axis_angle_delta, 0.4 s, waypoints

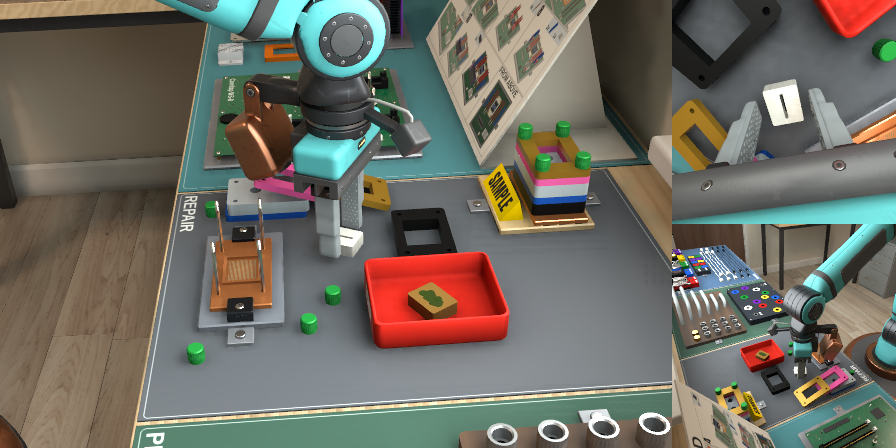R 584 355 20, 0 1 -100, -5 -100 -1, 47. Camera 851 -328 506, -31 78 -55, 94 35 -3

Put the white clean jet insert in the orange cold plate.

position: -0.1 -0.1 -0.3; gripper: 0.7
